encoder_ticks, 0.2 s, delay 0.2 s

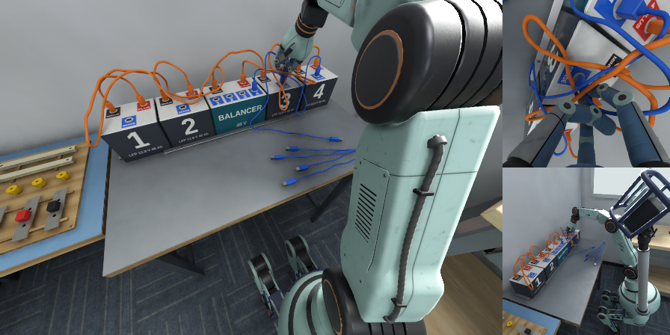R joints 23 13 66 16 64 -26, 607 -181 171, 44 0 -90, 90 0 44, 16, tips 0 28 102, 8 5 147, -9 5 147. Torso joints 35. Base. Camera 85 181 448, 54 -24 -81, -41 -91 0
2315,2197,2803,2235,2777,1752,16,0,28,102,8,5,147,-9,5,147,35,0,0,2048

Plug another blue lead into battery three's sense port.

2310,2204,2836,2236,2745,1746,4,0,28,102,3,0,144,-1,-1,145,34,0,0,2048
